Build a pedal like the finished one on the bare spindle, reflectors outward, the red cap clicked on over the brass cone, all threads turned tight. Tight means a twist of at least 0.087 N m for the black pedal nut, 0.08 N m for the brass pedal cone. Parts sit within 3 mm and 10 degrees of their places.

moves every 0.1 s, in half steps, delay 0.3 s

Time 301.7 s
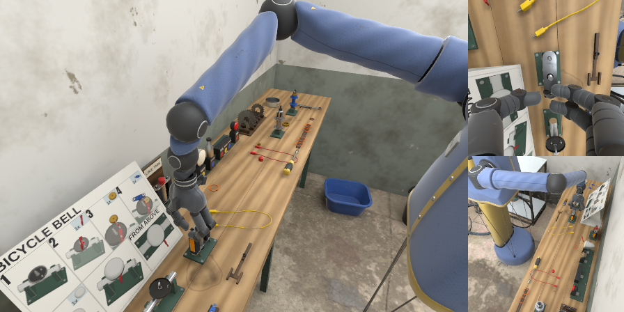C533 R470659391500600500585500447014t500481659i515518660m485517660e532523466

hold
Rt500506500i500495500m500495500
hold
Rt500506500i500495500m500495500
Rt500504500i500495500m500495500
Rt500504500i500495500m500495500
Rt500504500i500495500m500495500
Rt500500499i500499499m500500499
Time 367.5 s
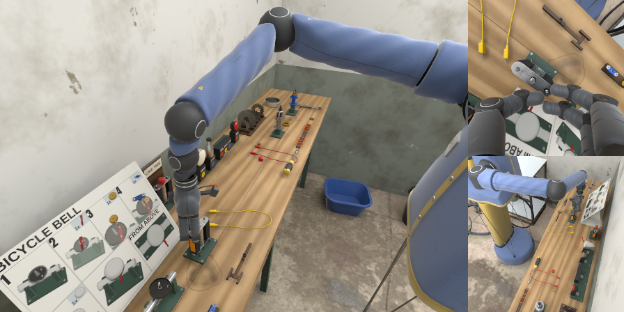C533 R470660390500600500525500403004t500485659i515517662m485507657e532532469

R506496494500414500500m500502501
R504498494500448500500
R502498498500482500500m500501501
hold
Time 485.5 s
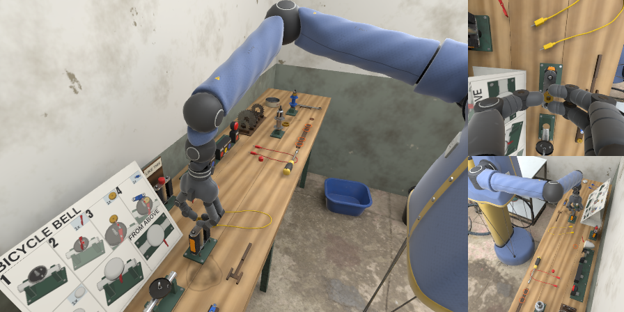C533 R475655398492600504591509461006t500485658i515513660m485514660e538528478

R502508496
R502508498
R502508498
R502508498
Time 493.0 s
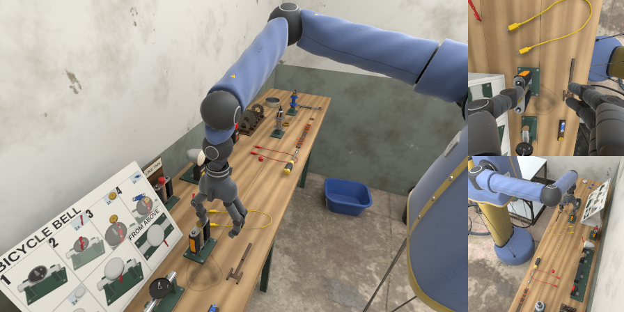C533 R491655395500600500591500459079t500449676i515550678m485550678e540530483

R489498485t500496501
R487496489t500494501
R483498491t500492500
R480498495t500491500
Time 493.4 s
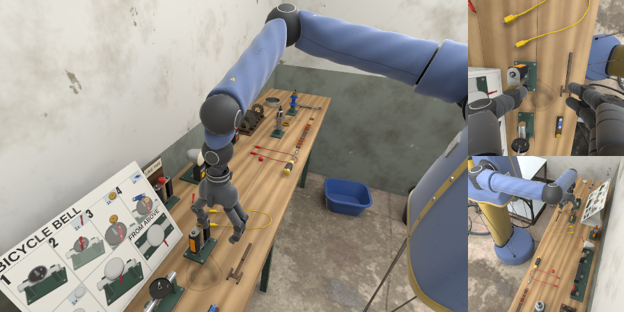C533 R491655391500600500592500460074t500454676i515550678m485550678e538530479

R480498503t500489500
R483498511t500487500
R485498519t500485500
R489498523t500486500
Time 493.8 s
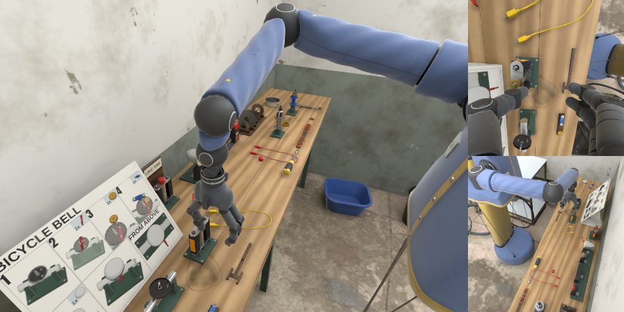C533 R488655388501600500592499460072t500455677i515550678m485550678e537530477

R497500524t500491500
R503500520t500497500
R509498513t500505500
R513496509t500508500
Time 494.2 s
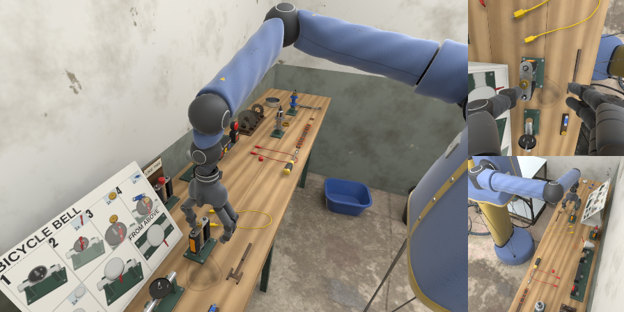C533 R484655391500600500592500461085t500442676i515550678m485550678e537530478

R514496505
R516498503t500506500
Rt500506500
R506500498t500507500
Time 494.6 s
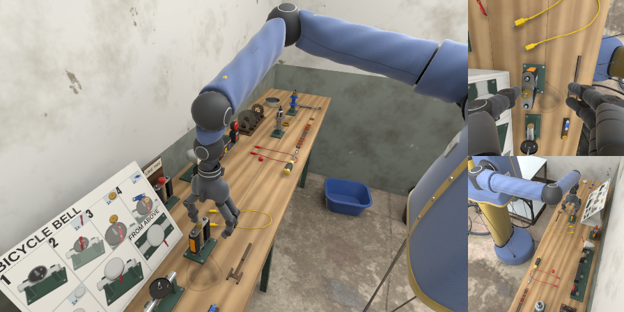C533 R486655395500600500592500460085t500443676i515550678m485550678e539530481

Rt500507500
Rt500507500
R504498494t500507500
R509498491
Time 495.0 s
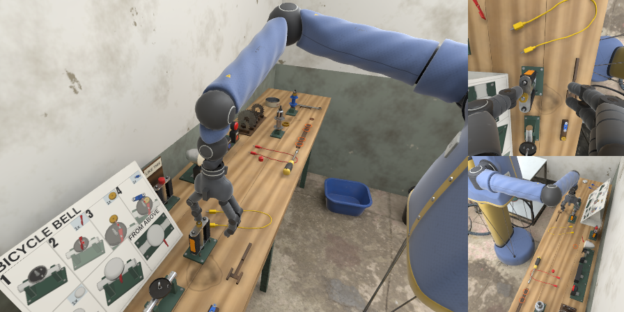C533 R488655396500600500592500460083t500445677i515550678m485550678e540530483

R515498489t500507500
R517500485
R517500481
R512500475
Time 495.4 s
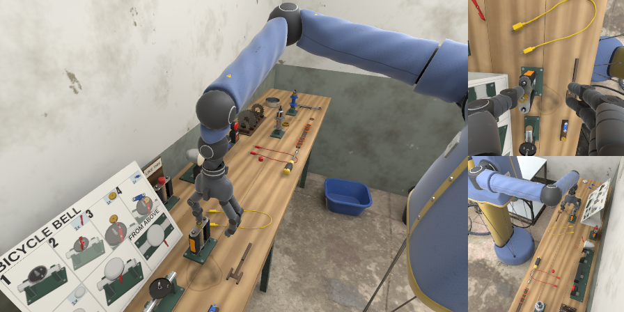C533 R488655396500600500592500460081t500447677i515550678m485550678e541529483

R504500474
R498500474t500499500e489498481
R495498478t500497500e491496485
R491496483t500495500
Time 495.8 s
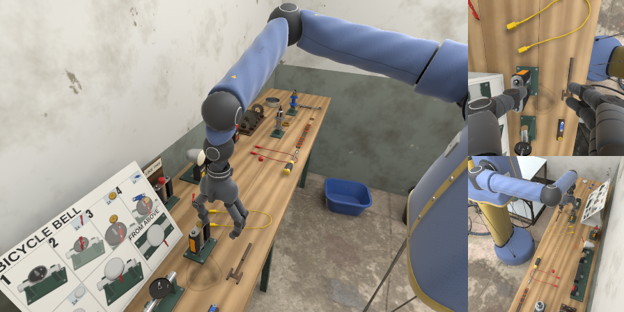C533 R491655395500600500591500459075t500452677i515550678m485550678e540530482

R487498487t500494500
R485500491t500493500
R482500495t500491500
R478498501t500489501
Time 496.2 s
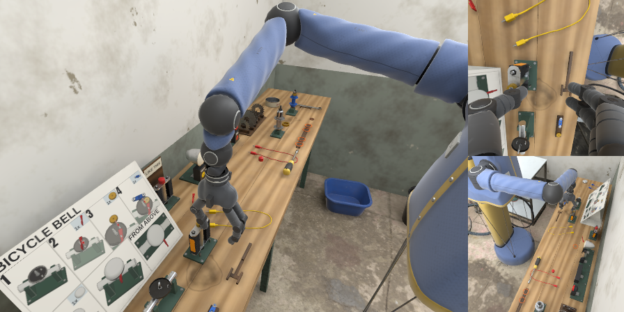C533 R490655389500600500592500460074t500454676i515550678m485550678e538529478

R481498509t500487501
R485500517t500486501
R489500523t500488500
R497500522t500493500
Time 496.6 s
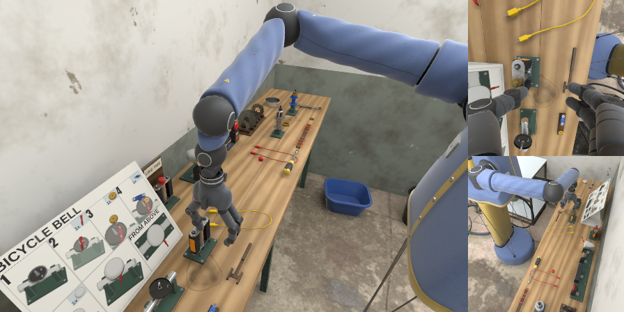C533 R487655388501600500592499461073t500455676i515550678m485550678e536530476

R503498518t500498500
R507498514t500505500
R511498511t500507500
R514498507t500507500
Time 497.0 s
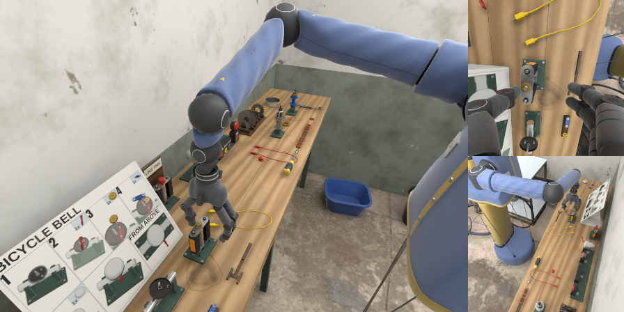C533 R484655392500600500592500461086t500441677i515550678m485550678e538530478

R516498505t500506500
R520498499t500506500
R522498493t500507500
R519498487t500508500
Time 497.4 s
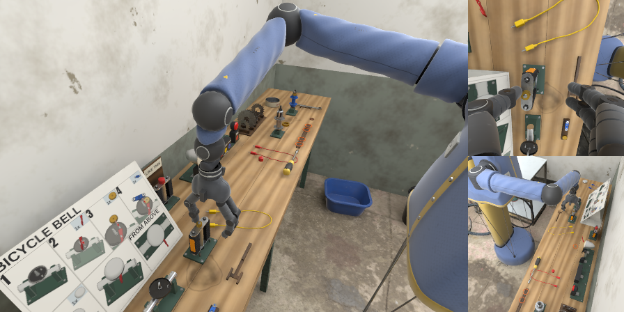C533 R486655395500600500592500460085t500443677i515550678m485550678e540529481

R517498481
R512498475t500508500
R506500472t500505499
R498500472
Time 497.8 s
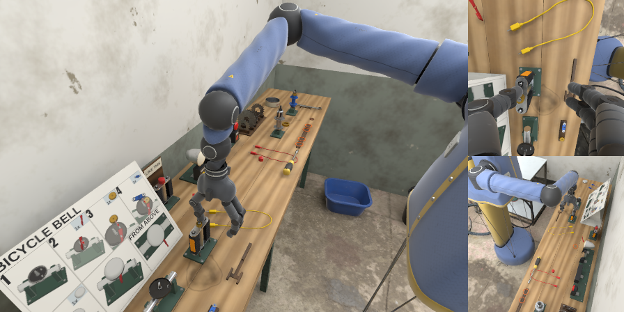C533 R489655396500600500592500460083t500444677i515550678m485550678e541529483

R492500474t500499500
R491498483t500496501
R489498487t500494501
R486498493t500493501e493496486
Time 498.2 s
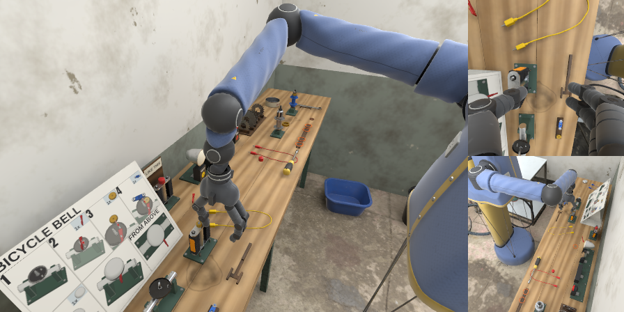C533 R491655391500600500591500460074t500453676i515550678m485550678e539530480

R482498495t500491500e493496486
R478498501t500489500
R479498509t500487500
R487498511t500486500
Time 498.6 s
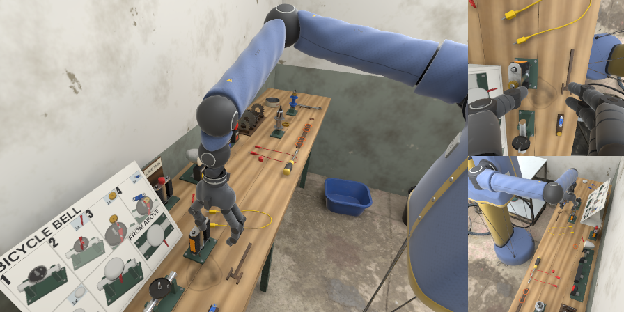C533 R489655389500600500592500460073t500454676i515550678m485550678e537530477

Rt500486500
hold
hold
Rt500500501
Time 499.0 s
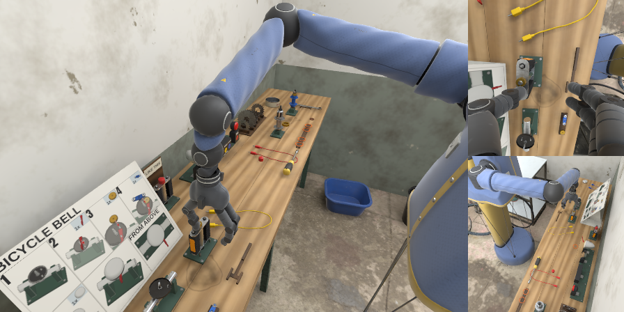C533 R485655389500600500592499461080t500448676i515550678m485550678e537529476

R498498500t500503501
R496498504t500505501
R497498508t500506500
R499498508t500506500
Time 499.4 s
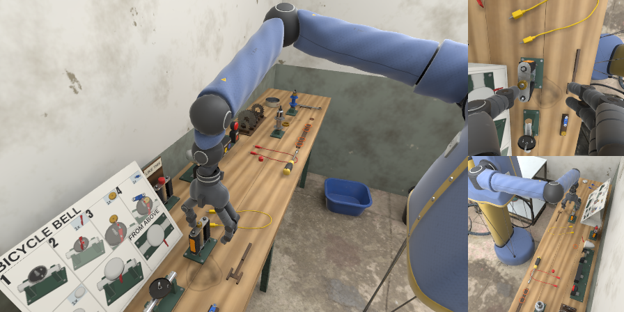C533 R485655390500600500592500461088t500439676i515550678m485550678e537529477

R501498510t500506500
R503498510t500506500
R506498508t500506500
R508500505
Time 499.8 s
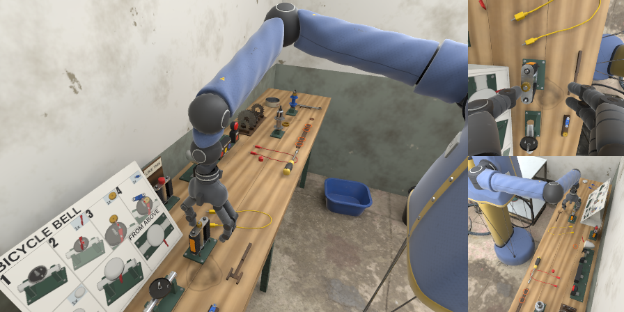C533 R484655392500600500592500461084t500443677i515550678m485550678e537529478

R508500505t500506499
R510498505
R512498503t500507499
R514500501
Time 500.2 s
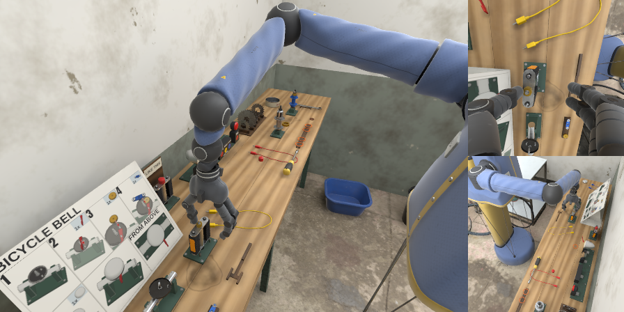C533 R484655394500600500592500461082t500445677i515550678m485550678e539529480

R514500499t500507500
R516500497
R516498493
R513498491
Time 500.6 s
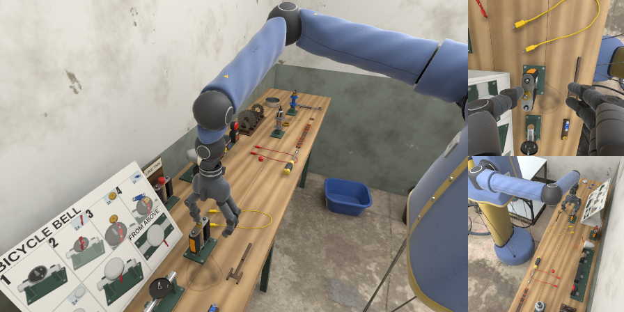C533 R486655396500600500592500460081t500447676i515550678m485550678e540529482

R511500489
R511500487
R511500485t500503500
R509500483t500502500
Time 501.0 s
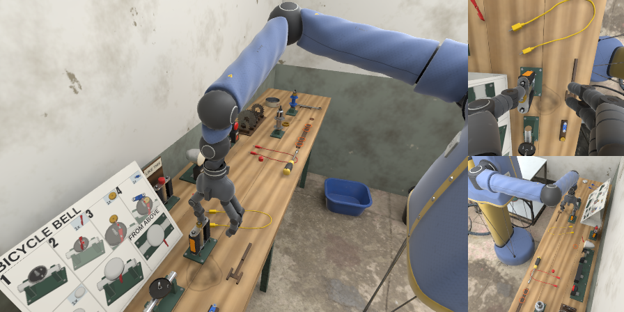C533 R489655396500600500592500460079t500449676i515550678m485550678e541529483

R507500484t500499500
R505500482
R503498480t500498500
R499498480t500496501
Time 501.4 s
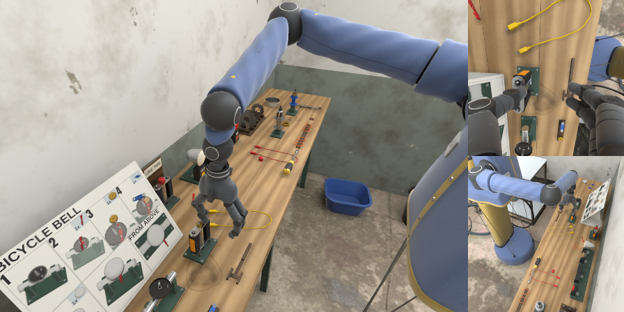C533 R491655395500600500591500460075t500453676i515550678m485550678e540529482

R497500482
R497500484t500495501
R495498488t500494500
R491498491t500493500
